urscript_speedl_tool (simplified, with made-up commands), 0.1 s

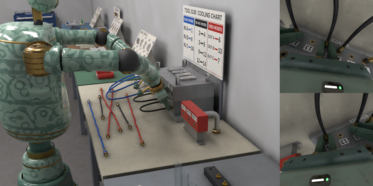R 113 594 1547, 40 87 27, -24 -19 95, 14. L 92 594 1644, 46 88 -9, -22 21 95, 14. Base. Camera 656, -1 32 95, 100 4 0

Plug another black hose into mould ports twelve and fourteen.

right: speedl(in_tool([0.000, 0.000, 0.000, -0.02, 0.00, -0.02]), a=5)
right: rq_move(194)
left: speedl(in_tool([0.003, 0.002, 0.000, 0.00, 0.03, 0.00]), a=5)
left: rq_move(194)
set_base([-0.004, -0.001, 0.00])
